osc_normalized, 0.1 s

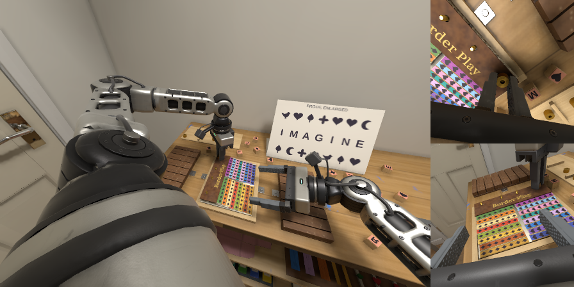R 334 219 86, -50 79 -34, 84 54 0, 110. L 334 415 45, 0 0 -100, 22 98 0, 17. Base. Head 57 38. Camera 87 72 434, 43 66 -62, 84 -54 0

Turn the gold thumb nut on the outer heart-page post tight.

[0.000, 0.000, 0.000, 0.000, 0.000, 0.000, -1.00, 0.003, 0.003, 0.000, 0.000, 0.000, -0.003, 0.51, 0.000, 0.000, 0.000, 0.000, 0.000]
